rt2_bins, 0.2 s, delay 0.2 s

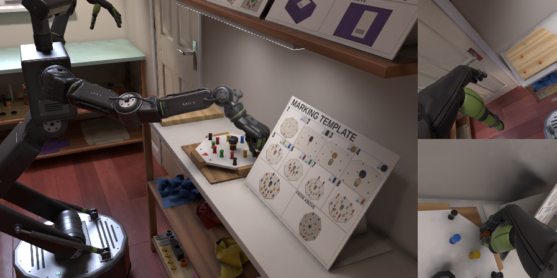R 595 -660 55, 5 -6 -100, 72 -69 8, 4, tips 15 36 124, 24 54 126, 6 55 125, -10 43 56, -22 42 51. L 288 175 343, 0 0 -100, -100 0 0, 96, tips 15 12 123, 21 -106 124, 4 -106 125, -13 -107 122, -28 -104 102. Base. Camera -25 -1737 685, 35 84 -42, 92 -38 0

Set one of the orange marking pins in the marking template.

0 129 126 141 128 128 128 203 128 125 128 128 133 127 128 131 128 128 127 131 128 127 131 128 128 128 128 128 128 0 128 128 128 128 128 128 128 128 128 128 128 128 128 128 128 128 128 128
